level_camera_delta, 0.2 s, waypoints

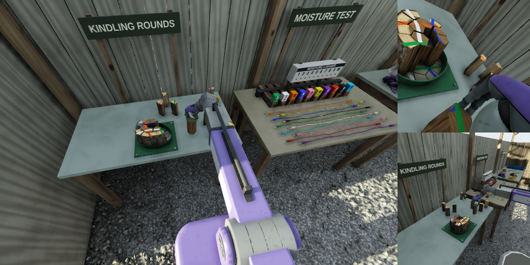R -46 714 702, 0 100 0, -77 0 64, 39, tips 15 19 122, 23 74 123, 6 72 122, -8 28 65, -17 31 57. Base. Head -12 50. Camera 874, 0 77 64, 100 0 0

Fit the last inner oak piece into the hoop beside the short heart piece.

R494407500501532500486t504536486i498478495m500481493r500501498l501501500 B500500500 E499499
